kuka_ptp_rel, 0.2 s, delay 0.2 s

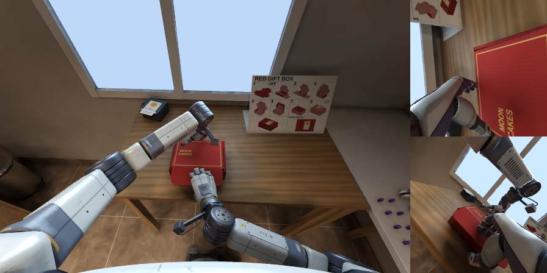R joints 8 22 -67 117 -37 -64 63, 399 33 90, 41 13 -90, 86 26 43, 52, tips 15 14 124, 21 80 125, 4 82 125, -13 80 121, -28 82 109. L joints 51 7 -60 69 25 -85 -8, 612 58 99, -1 59 -80, -64 61 46, 96, tips 15 13 123, 22 -105 124, 4 -106 125, -13 -106 121, -28 -103 103. Torso joints 842. Base. Head 0 50. Camera 126 0 709, 64 0 -77, 0 -100 0

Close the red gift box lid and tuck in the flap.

R: PTP_REL {A1 -0.01, A2 -1.96, A3 0.91, A4 -4.64, A5 -0.64, A6 0.64, A7 1.85}
R: GRIP(55.4)
R: SET_middle({middle_x -0.3, middle_y 0.4, middle_z 1.0})
L: PTP_REL {A1 -0.08, A2 0.20, A3 0.05, A4 0.20, A5 0.04, A6 0.03, A7 -0.03}
L: SET_index({index_x -1.0, index_y -0.8, index_z -1.0})
